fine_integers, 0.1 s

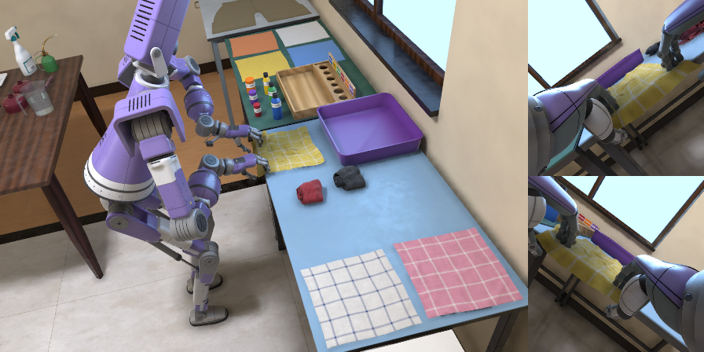R 370 -21 761, 47 8 -88, 86 15 48, 39, tips 15 20 124, 21 74 125, 5 73 125, -13 74 122. L 379 142 761, 45 -7 -89, -88 15 -45, 43, tips 15 -18 125, 21 -76 125, 4 -76 125, -13 -76 121. Base. Camera 278 -1318 1876, 6 75 -66, 97 -20 -13
37028,-2055,76096,17791,21216,5361,3883,1505,1971,12428,2109,7406,12531,503,7302,12458,-1273,7410,12190,37878,14202,76095,-17999,21330,-5087,4277,1477,-1800,12465,2121,-7568,12521,372,-7586,12523,-1278,-7618,12137,0,0,0

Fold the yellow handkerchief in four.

37116,-2025,75759,17443,20789,5995,3954,1520,1999,12430,2103,7348,12527,409,7358,12519,-1270,7366,12187,38038,14168,75755,-17574,20813,-5877,4337,1496,-1828,12467,2118,-7579,12519,379,-7633,12587,-1275,-7635,12137,21,-1,-1
